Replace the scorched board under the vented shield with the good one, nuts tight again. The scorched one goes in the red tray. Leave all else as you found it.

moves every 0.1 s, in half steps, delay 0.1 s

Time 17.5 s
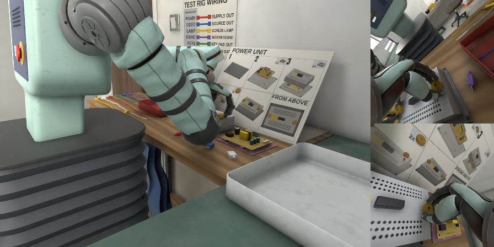C519 R530566470500600500600500504021t513523604i520556605m506556605e509553401 L508566500500600500567500574020t513479604i521446605m505446605e454517518

R498496498500494500500t500503500i500499500m500499500 L498498498500494500500t500495499i499502499m500502499
R498496498500486500500t501510497i499495498m500497498 L498498500500486500500t501486497i499504498m500504498
R498498500500470500500t501515495i499492498m499494497 L498498500500468500500t501481495i498507497m500507496
R500498500500448500500t500511497i499494499m499495498 L498496498500448500500t502484495m500508496
R498496498500420502500t500511496m500494498 L498496498500422500500t501490498i499506499m500507498e447538529
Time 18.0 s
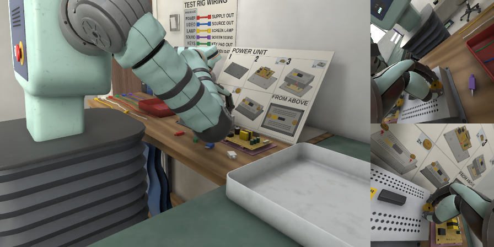C519 R530566470501600500597499522017t513525604i520554605m505555604e515550397 L508566500500600500552500585017t512477604i520448605m505447605e452518520

R499496496500398502500t501513496i499494498m500494498 L498498498500398500500
R498496498500388502500t501515495i499493497m500493497 L498498500500388500500t501487497i499506498m499507497
R498496498502384502500 L498498500500386498500t502485496i498507498m499508497
R498498498502384502500i499493498 L498498502500386498500t503483495i498507497m499509496
R498496498502384502500t501514496 L498498502500388498500e426530513
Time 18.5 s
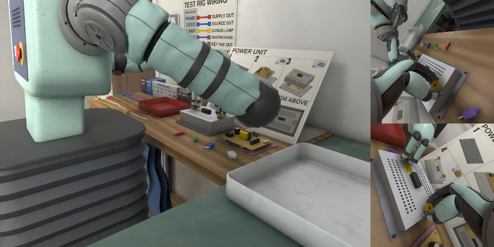C519 R530566470500600499535501594017t513526604i520555605m505555604e534533378 L508566500499600501457499590017t512477604i520449605m505447605e432529529

R500496500502386502500 L498498502500388498500
R500498500502386502500e509480533 L496498499500386498500i499508497
R498496500502386502500 L496498499500386498500e481532484
R498496500500386502500 L496498499500386498500
R498498502500386500500 L497498497500386500500
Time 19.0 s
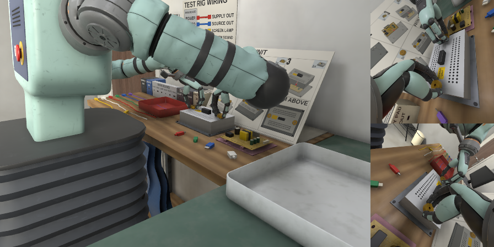C519 R531566470500600500433500574017t513525604i520554605m505555604e539525381 L508566500499600500400499504017t513476604i520448605m505447605e418536530

R496496501500386500500 L497498497502386500500t501485496e547550434
R496496499500386500500 L497498497502386500500
R496496499498388500500 L497498497502390500500
R496496499498408500500 L497496497504410501500
R494496499498436498500 L495496495506434501500
